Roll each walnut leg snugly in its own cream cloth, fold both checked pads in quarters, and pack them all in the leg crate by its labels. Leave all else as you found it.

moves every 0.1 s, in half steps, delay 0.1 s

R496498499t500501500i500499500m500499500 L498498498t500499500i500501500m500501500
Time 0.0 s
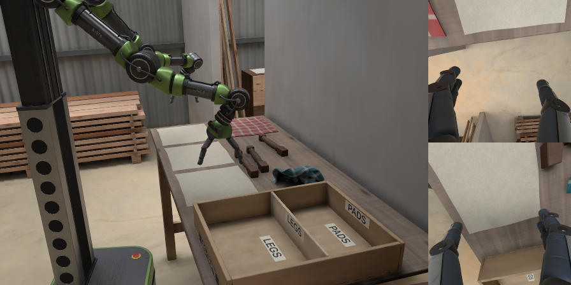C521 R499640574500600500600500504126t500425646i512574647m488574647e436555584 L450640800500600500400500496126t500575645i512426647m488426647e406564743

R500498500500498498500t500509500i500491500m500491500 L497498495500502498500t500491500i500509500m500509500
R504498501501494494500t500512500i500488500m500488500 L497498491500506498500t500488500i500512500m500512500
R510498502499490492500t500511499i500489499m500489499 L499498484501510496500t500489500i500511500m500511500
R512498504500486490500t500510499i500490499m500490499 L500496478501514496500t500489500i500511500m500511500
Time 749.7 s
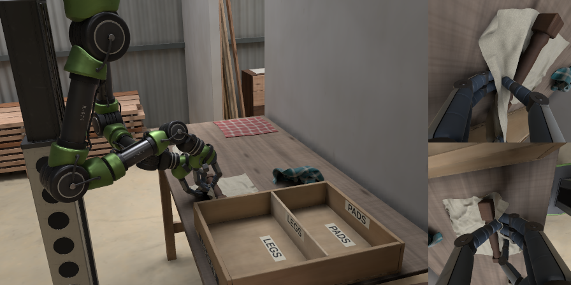C521 R490650541516598511404518478000t500494645i512505646m488505647e398608476 L481664563551585510573451547003t500511646i512492647m488489647e388614619

Lt500495500i500506499m500506500
Lt500495500i500505499m500506500
Lt500494499m500506499
Lt500495498i500505498m500504498
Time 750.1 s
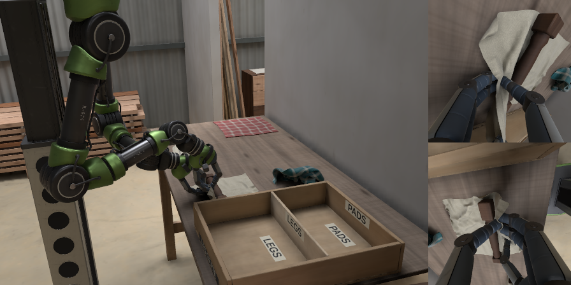C521 R490650541516598511404518478000t500494645i512505646m488505647e398608476 L481664563551585510573451547000t500507647i512496648m488495648e388614619

Lt500491496i500509497m500508497
Lt500490495i500509496m500508496
hold
hold
hold
Lt500491496
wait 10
L499496502
L500494504499502502500t500492497i500507497m500507497
L500492506497504503500t500493497i500506497
L500492506m500506497
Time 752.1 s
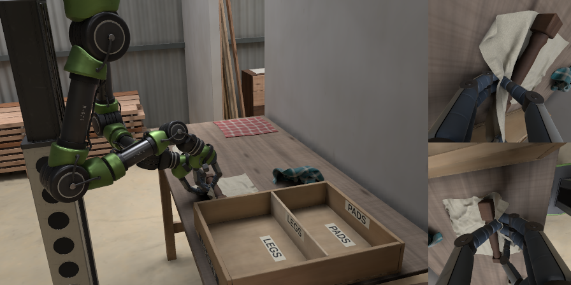C521 R490650541516598511404518478000t500494645i512505646m488505647e398608476 L481664564551586509574451547000t500507646i512497648m488495648e388614619

L498494506i500506498m500506498
Lt500494498
hold
Li500505498m500505498
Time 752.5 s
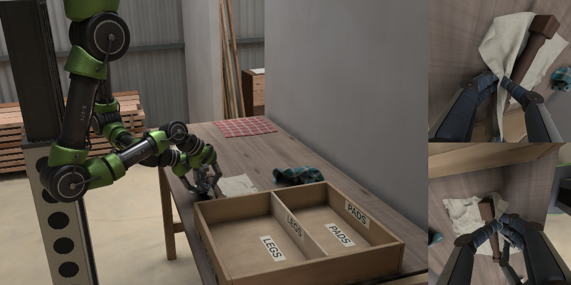C521 R490650541516598511404518478000t500494645i512505646m488505647e398608476 L481663565550586507575452546000t500507647i512497648m488495648e387614620

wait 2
L499498502500502500500
L499496502501502503500
R497500501 L498494504501504503500
L498492506500504504500
R497502503498500499500 L497490507500506506500
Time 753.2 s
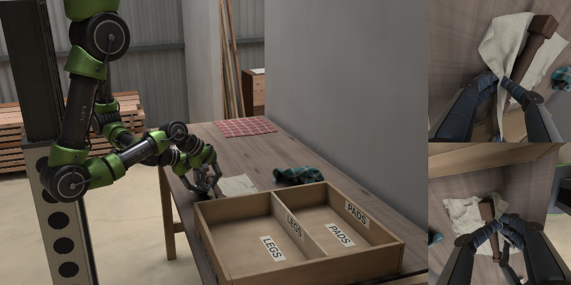C521 R490650541516598511404518478000t500494645i512505646m488505647e398608476 L481663565550587507576453545000t500507647i512497648m488495648e387614620

L497488507499506508500
R497502503 L496488509499506508500
R497502503498500499500 L496488509500506506500
R497504503 L495488511500506506500
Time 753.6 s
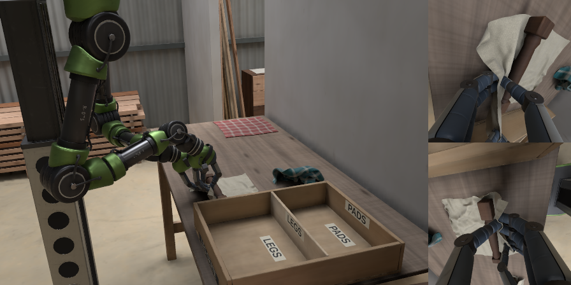C521 R489650541516598510404518477000t500494645i512505646m488505647e398608476 L480661566546589505579456543000t500507647i512497648m488495648e385614621

R497502503498500499500 L497488512501508507500
R497502503 L497490512501506507500
R497502501498500499500 L497490512501506507500
R497504501 L496490509501506507500
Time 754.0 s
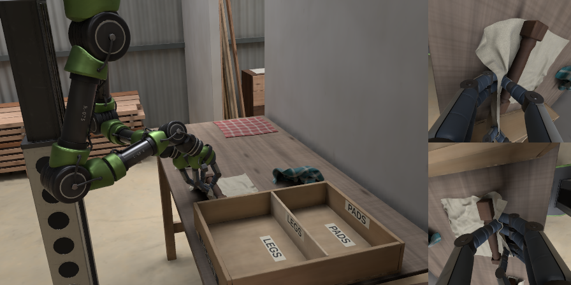C521 R489651541516598509404518477000t500494645i512505646m488505647e399608475 L480659568543590504582460540000t500507647i512497648m488495648e383613622

L498488510501504507500
R497502501499500497500 L497490512501504507500
R497502501 L497492514501504507500
L497492514501504507500
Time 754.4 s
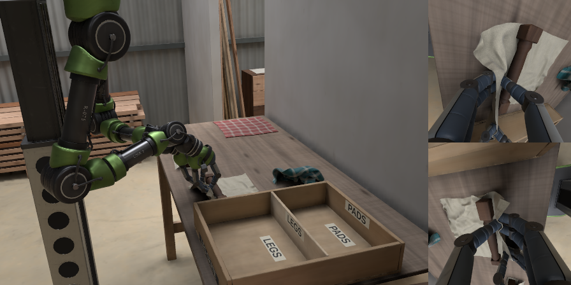C521 R489651542517598509404519477000t500494645i512505646m488505647e399608475 L480658569539592503585463537000t500507647i512497648m488495648e382613622

R497502501 L497492514503504508500
R498502499498500499500 L497492514503504508500
R498502499 L497492514503504508500
L496492516501504507500
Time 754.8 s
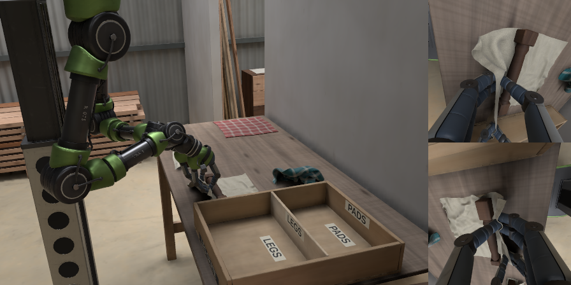C521 R488652542518598508405519477000t500494645i512505646m488505647e400608474 L479656571535594503588466535000t500507647i512497648m488495648e381613622

R498500499499500497500 L495494517502504505500
L495494517502504505500
R497502497496500498500 L495496517502502505500
L495496517503502508500
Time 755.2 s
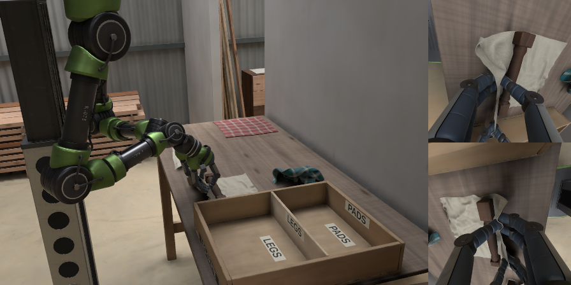C521 R488652543518598508405520477000t500494645i512505646m488505647e400608473 L479655573532595503590469532000t500507647i512497648m488494648e380613621

L494496519503502508500
R500500500500500500500 L500500500500500500500
R499500497498500499500 L499502497501498498500
L498504495
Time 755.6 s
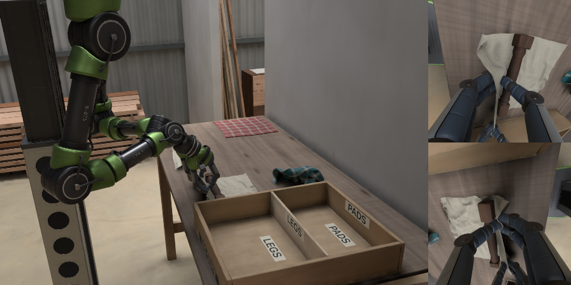C521 R488652543518598507405520477000t500494645i512506646m488505647e400608473 L479654575529596503591472531000t500508647i512495649m488494649e379613621

hold
L497502501500500500500
hold
hold
L498500504501500503500
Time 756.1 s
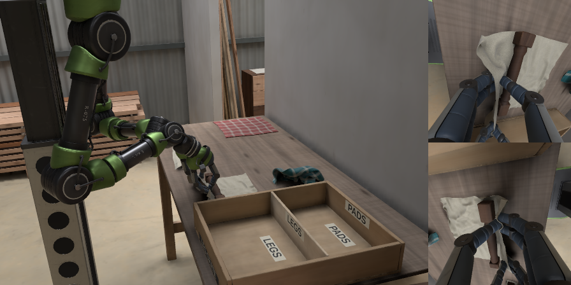C521 R488652543519598507405520476000t500495645i512506646m488505647e400608473 L479655574530595503590471531000t500508647i512495649m488494648e380613621

L498500506
R500500496498500499500 L497500507502500505500
R500498496 L498500510
L497500514501502507500
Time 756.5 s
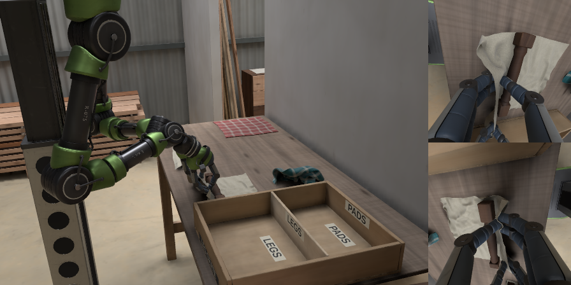C521 R488652543519598507405520476000t500494645i512506646m488505647e400608473 L479655574528596504591472531000t500508647i512495649m488494649e380613621

R500498494497500501500 L496500516500502506500
L495500517501502509500
R500498494498502504500 L495500517499500508500
L496500520501500509500
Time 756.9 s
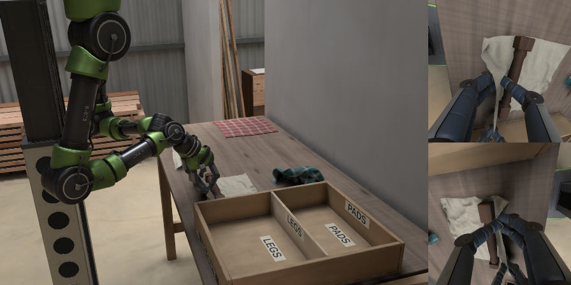C521 R488652542518598506405519476000t500495645i512505646m488505647e400608473 L478655576524597503592476530000t500508647i512496648m488494648e379613620

L496500520501500509500
R500500494497500501500 L495502522503502510500
R500500494497500501500 L494500519
R500500494496500500500 L494500519503502508500
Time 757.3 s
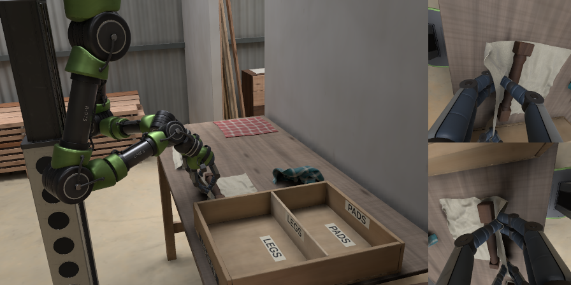C521 R488652542517598506404518476000t500495644i512505646m488505647e401608474 L478655579519598503594481529000t500508647i512496649m488494648e379613619

L494500519503500508500
L495502522503500508500
R501498492497500501500 L495502522503500508500
R500498494497500501500 L495500517
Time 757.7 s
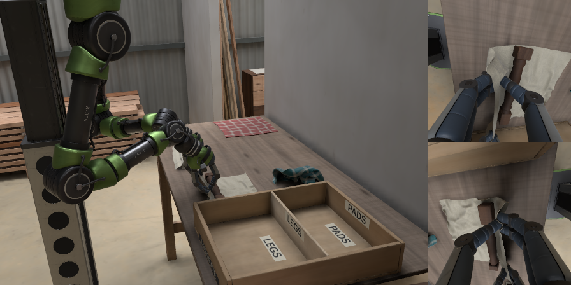C521 R488652542517598505404517476000t500495644i512505646m488505647e401608474 L478655581516599503595484528000t500508647i512496649m488494648e379613618

L495500517502500505500
hold
L496500509501500503500
hold
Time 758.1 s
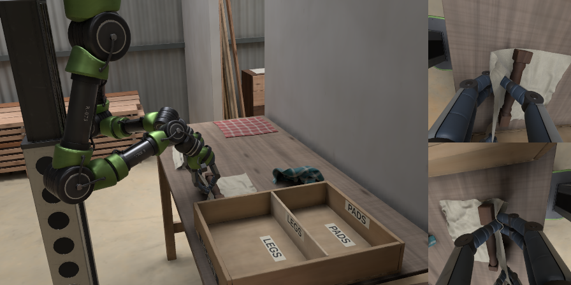C521 R488652542516599504404516476000t500495644i512505646m488505647e401609475 L477654583513599504595486528000t500507647i512496648m488494648e378613617

hold
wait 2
R502496496497502501500 L500500506501500503500
R504494500496502505500t500511495i500492496m500489495 L503498508500500504500t500491496i500508496m500508496
R510490502496500509500t500509496i500493497m500490496 L508496507499500508500t500490495i500509496m500509496
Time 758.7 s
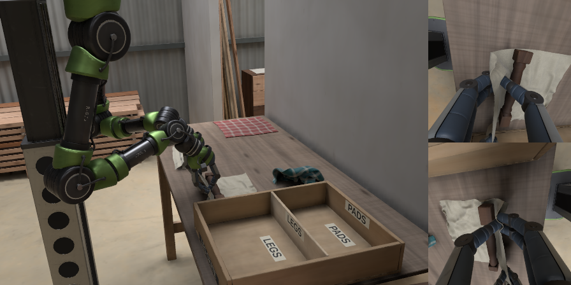C521 R488652542516599504404516476000t500495645i512505646m488505647e401609475 L477654583512599503595487527000t500507647i512496648m488494648e378613617

R514488503495500511500t500508496i500494497m500491496 L512492507497502512500
R517486507496500516500t500507497 L516492509498502516500
R520484508494500519500i500495498m500492497 L520492510496502520500
R524486510494500521500t500506497 L524494510495502522500
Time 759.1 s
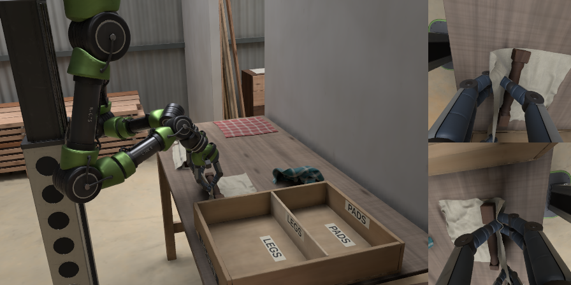C521 R490650543508600502403509476000t500495645i512505646m488505647e405611480 L480653583505600502596495526000t500507647i512496648m488494648e382614614

R526488511493500523500m500493497 L526496511495502524500
R527492509492502525500i500496498 L525498512495502524500
R529494509494502526500t500506498 L523498512494502526500
R529496509493502527500 L521498511494502526500
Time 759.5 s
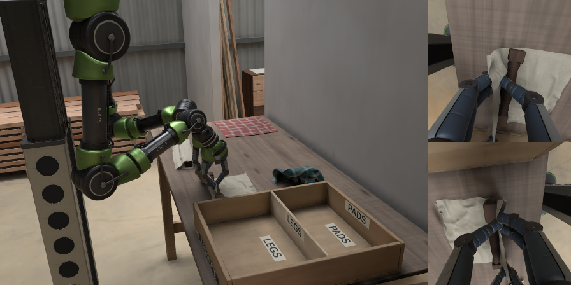C521 R494649545495600498403495476000t500494645i512505646m488505647e413614489 L484653585492600498596508525000t500507646i512496648m488495648e390615609

R527496507494502526500 L521498511494502526500
R526496506494502526500 L521498511494500526500
R526498506494502526500 L521500513494500526500
R525502508493500527500 L520502510494500526500
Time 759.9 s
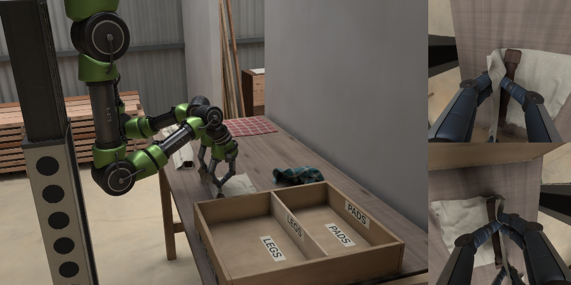C521 R498649546480598495405479478000t500495645i512505647m488505647e423616498 L487653586477597495594523524000t500507646i512497648m488495648e401616606

R526506506493500527500 L518506509494500526500
R524510505494500526500 L518508509496500526500
R524514505494500526500 L516510509496500526500
R522518505492500525500 L516512509494500526500
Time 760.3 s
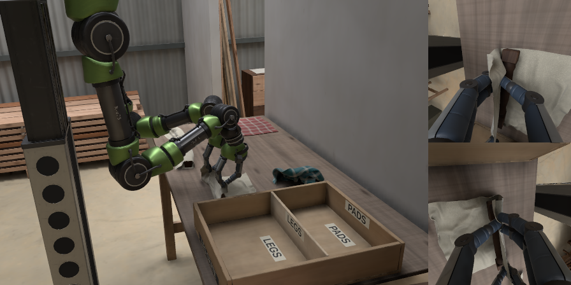C521 R502650548465593492409464479000t500495645i512505646m488505647e434615504 L490654587463593491590538522000t500507646i512497648m488495648e411615604

R520518504492500525500 L514512508494500526500
R517520505494500526500 L513512510494500526500
R518522503494500526500 L512512507494498526500
R516524502495500524500 L512514507495498524500
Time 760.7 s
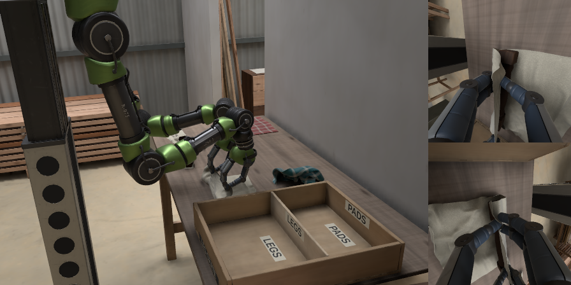C521 R505653549452587488415450481000t500494645i512505646m488505647e443614509 L493656588450586488583552520000t500507646i512497648m488495648e420613603

R514522502495500522500 L510514506495500522500
R512520503494500519500 L507512505496500520500
R508516501496500516500 L505510504498500516500
R506514500497500512500 L502508505497500512500
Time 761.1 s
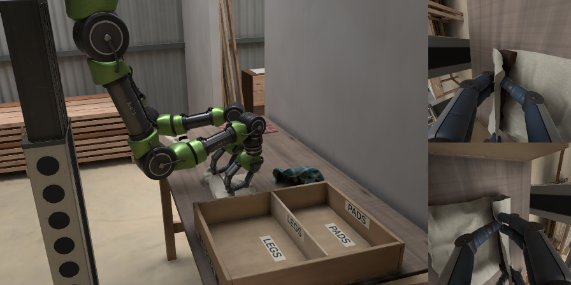C521 R507657550441579486423439482000t500494645i512505647m488505647e450612513 L494658589440578485576562519000t500507646i512497648m488495648e428610603

R504510500498502510500 L500506504499500508500
L498504504
L499502502
hold
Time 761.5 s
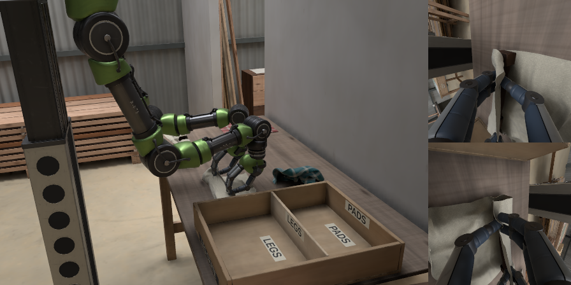C521 R508659550436576485426435483000t500494645i512505647m488505647e454610514 L495659589436575485573566518000t500507646i512497648m488495648e431609603

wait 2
R501500498 L499500502
R503500499 L504500502
R503500499 L506500502
R503500499 L508500501
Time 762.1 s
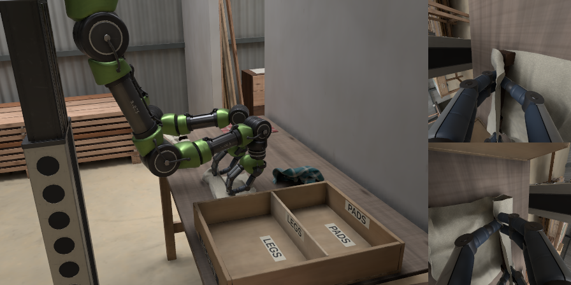C521 R508659550436576485426435484000t500494645i512505647m488505647e454610515 L495659589436575485573566518000t500507646i512497648m488495648e432609603

R503500499 L507502503
R503500499 L506502502
L504500502
hold
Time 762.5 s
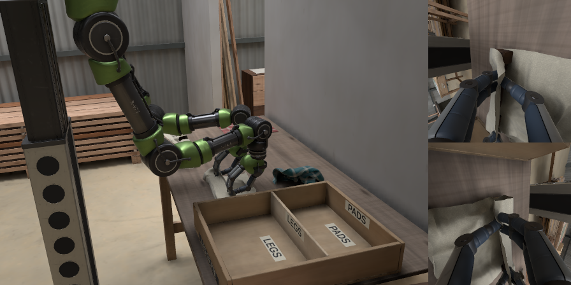C521 R509659550436576485426435484000t500494645i512505646m488505647e455610515 L497660590436575485573566518000t500507646i512497648m488495648e434608603

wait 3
Rt500502498i500499498m500497498 Lt500495497i500504497m500504497
Rt500495500i500504500m500504499 Lt500502498i500496498m500497498
Rt500491500i500508500m500508499 Lt500507499i500490499m500492499
Rt500491501i500508501m500508500 Lt500508500i500490499m500491500
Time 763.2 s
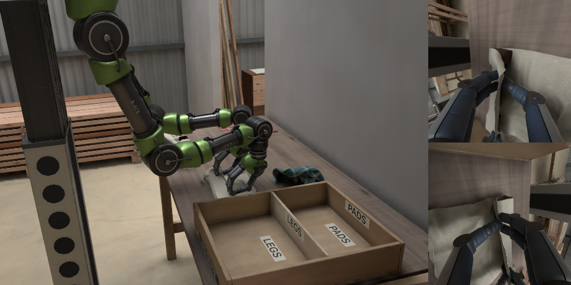C521 R509659550436576485426435484000t500492645i512507646m488507646e455610515 L497660590436575485573566518000t500508645i512495647m488494646e434608603

Li500492500
Rt500498500 Li500496500m500497500
Ri500501500 Li500499500
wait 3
R499500502 L500500500
L502500501
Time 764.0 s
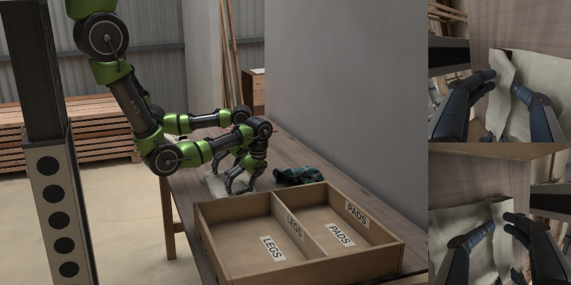C521 R509659550436576485426435484012t500485645i512514647m488514646e455610515 L497660590436575485573566518012t500515646i512486646m488486646e434608603

R504498502 L506500502
R506498502501498498500 L507498503
R508498501 L510500502
R510500502499500497500 L512500503501500498500
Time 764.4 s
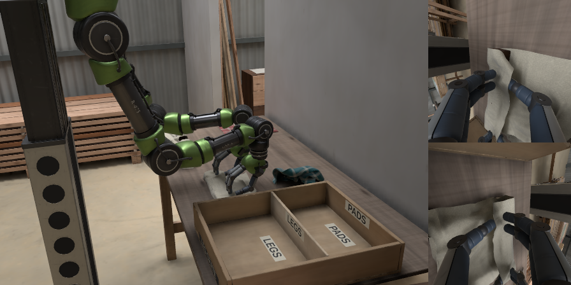C521 R510659550437576485426435483012t500485645i512514647m488514646e455610515 L499660590436575485573566518012t500515646i512486646m488486646e435608603

R510500502499500497500 L514500503
R509500504 L513500505
R509500504502500496500 L513500505501500498500
R511498505 L513500505502498496500
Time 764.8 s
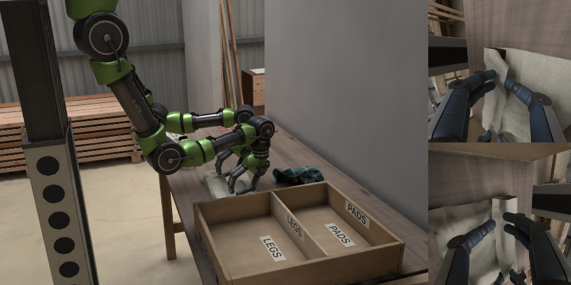C521 R512660551438577485425436483012t500485645i512514647m488514646e457609516 L501660591436576485573566519012t500515646i512486646m488486646e437607603

R512498503502500496500 L514500503
R510498502 L514500503500498496500
R510500502502500496500 L514500503
R510500502 L513500505502498496500
